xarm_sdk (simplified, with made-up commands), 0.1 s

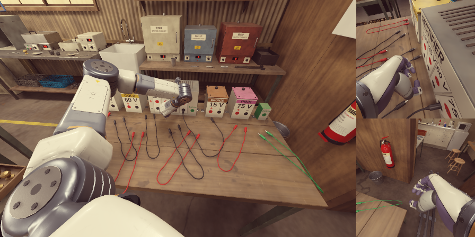R 525 -289 302, 42 28 -86, 55 -84 0, 22, tips 15 29 124, 21 65 126, 4 65 125, -12 66 122, -28 68 109. L 564 476 58, 44 17 -88, 65 -74 18, 12, tips 17 -28 106, 17 -66 108, 6 -44 74, -10 -41 64, -22 -40 58. Base. Head 39 41. Camera 115 53 547, 59 47 -66, 62 -78 0
right.set_servo_cartesian([524.9, -288.7, 302.4, -179.8, -30.5, 33.2])
right.set_gripper_position(191)
right.move_thumb(15.1, 28.7, 124.4)
right.move_index(21.0, 65.2, 125.7)
right.move_middle(4.1, 65.3, 125.0)
right.move_ring(-12.4, 66.2, 121.8)
right.move_little(-27.5, 67.8, 109.2)
left.set_servo_cartesian([564.2, 476.5, 58.4, 168.3, -26.0, 46.4])
left.set_gripper_position(103)
left.move_thumb(17.1, -28.2, 106.5)
left.move_index(17.3, -65.9, 107.8)
left.move_middle(6.3, -43.7, 73.6)
left.move_ring(-9.8, -40.8, 64.0)
left.move_little(-21.9, -39.6, 58.1)
base.move(0.0, 0.0, 0.0)
head.move(38.6, 41.2)

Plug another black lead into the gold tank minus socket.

right.set_servo_cartesian([525.2, -288.8, 302.3, -179.8, -30.4, 33.2])
right.set_gripper_position(189)
right.move_thumb(15.0, 28.4, 124.4)
right.move_index(21.0, 65.1, 126.0)
right.move_middle(4.1, 64.8, 125.5)
right.move_ring(-12.5, 66.4, 121.8)
right.move_little(-27.4, 67.7, 109.2)
left.set_servo_cartesian([525.2, 518.7, 44.9, 172.8, -27.4, 47.8])
left.move_thumb(16.7, -28.3, 106.3)
left.move_index(17.1, -66.0, 107.8)
left.move_middle(6.3, -43.7, 74.2)
left.move_ring(-9.8, -40.6, 65.8)
left.move_little(-21.8, -39.8, 58.2)
